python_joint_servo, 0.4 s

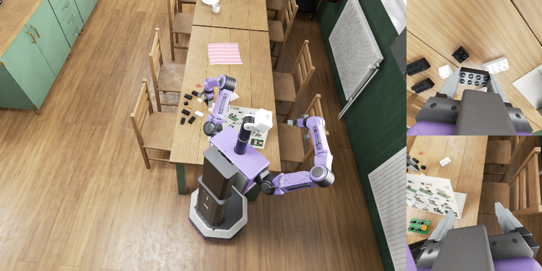R joints 158 37 42 106 -11 -53 -12, 506 -70 1091, 31 57 -76, 88 -48 0, 94. L joints 141 14 -52 107 47 -50 -78, 331 576 816, 0 0 -100, -25 -97 0, 62. Torso joints 635. Base. Camera -642 -405 2431, 38 39 -84, 76 -65 4
right.servo_j([2.749, 0.640, 0.736, 1.844, -0.199, -0.930, -0.204])
right.gripper.move(0.094)
left.servo_j([2.464, 0.251, -0.914, 1.867, 0.826, -0.874, -1.360])
left.gripper.move(0.062)
torso.move(0.635)
base.move(0.000, 0.000, 0.000)

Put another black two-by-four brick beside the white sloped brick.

left.servo_j([2.470, 0.428, -1.062, 1.784, 0.828, -0.879, -1.434])
left.gripper.move(0.052)
